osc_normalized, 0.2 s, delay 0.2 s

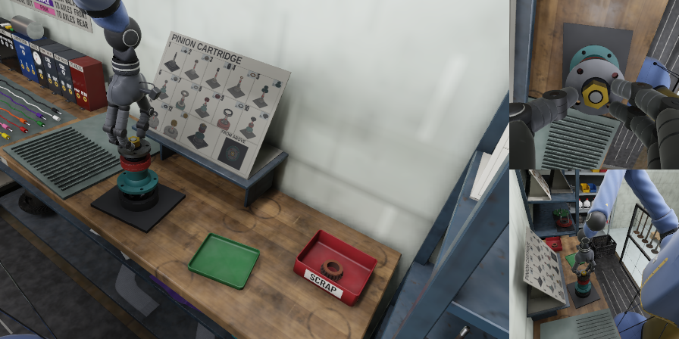R 549 134 227, 0 0 -100, -68 -73 0, 39, tips 0 -31 177, 15 30 178, -15 30 178. Base. Camera 528 -716 744, 33 74 -59, 94 -33 11

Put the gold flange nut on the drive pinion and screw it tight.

[-0.001, -0.002, 0.003, 0.002, 0.000, 0.523, 0.49, 0.000, 0.000, 0.000, 0.000, 0.000, 0.000, 0.000, 0.000, 0.000, 0.000, 0.000, 0.000]
